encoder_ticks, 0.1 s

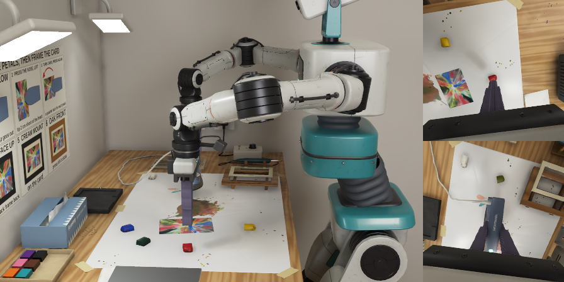R joints 96 36 -104 99 94 -79 -36, 468 -158 118, 0 1 -100, -99 -13 0, 29. L joints 97 53 -112 111 -92 73 -122, 425 246 82, 0 0 -100, -2 100 0, 0. Torso joints 334. Base. Camera 231 1567 617, 10 -97 -24, -100 -10 -1
3146,2462,863,3175,3116,1151,1641,29,3157,2649,774,3306,1007,2881,664,0,334,0,0,2048

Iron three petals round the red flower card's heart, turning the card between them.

3148,2464,864,3176,3116,1148,1640,0,3157,2649,773,3306,1007,2882,665,0,334,0,0,2048
